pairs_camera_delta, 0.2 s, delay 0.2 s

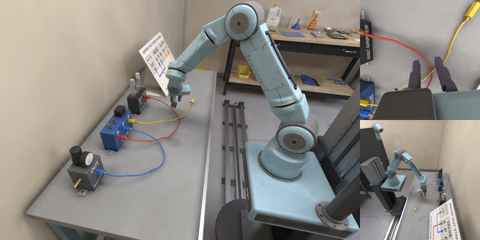R -37 -104 975, -12 51 85, 97 -11 21, 28. Camera 608, 4 -79 -62

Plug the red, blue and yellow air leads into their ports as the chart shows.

position x=+42 y=-19 z=+42 rotation rx=-0.7 ry=+14.0 rz=+11.1
